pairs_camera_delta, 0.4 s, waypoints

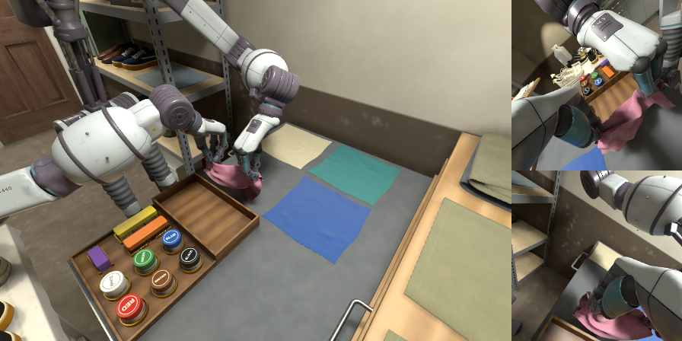R -142 -46 803, -2 75 66, 67 -47 57, 0, tips 21 50 154, 30 63 155, 6 60 154. L -8 0 739, 10 79 61, 66 -51 55, 0, tips 19 -56 152, 31 -66 155, 6 -63 154. Base. Camera 606, -2 -77 -64

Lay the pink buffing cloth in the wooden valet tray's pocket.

R: position x=+25 y=+12 z=+55 rotation rx=-1.3 ry=+1.0 rz=-1.3 thumb thumb_x=+2 thumb_y=+25 thumb_z=-10 index index_x=-1 index_y=-14 index_z=-6 middle middle_x=+1 middle_y=-7 middle_z=-4 | L: position x=+34 y=+2 z=+66 rotation rx=+3.0 ry=+0.1 rz=-0.3 thumb thumb_x=+5 thumb_y=-19 thumb_z=-8 index index_x=-2 index_y=+16 index_z=-7 middle middle_x=+0 middle_y=+5 middle_z=-2 | base forward=+0 left=+0 turn_left=+0.0
